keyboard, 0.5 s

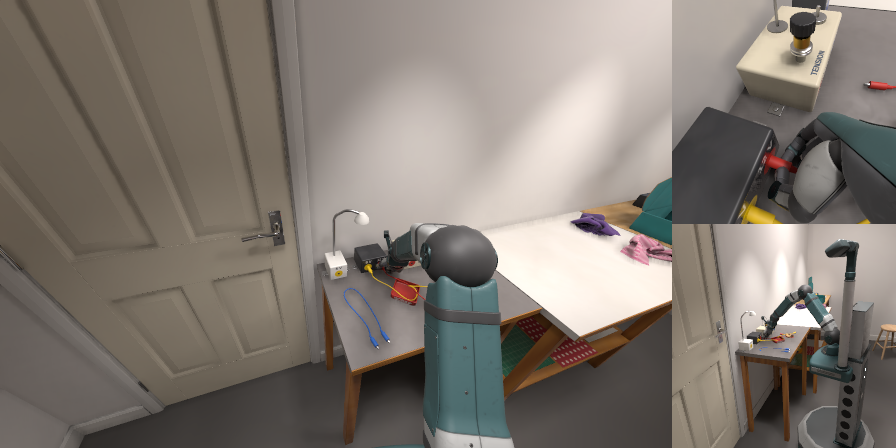R 178 644 662, -57 72 40, 82 51 26, 0, tips 17 36 105, 18 57 108, 6 45 63. Base. Camera 664, 0 54 84, 100 0 0

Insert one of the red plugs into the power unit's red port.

> d1 z8 thumb -4 -29 14 index -6 28 16 middle 0 0 2
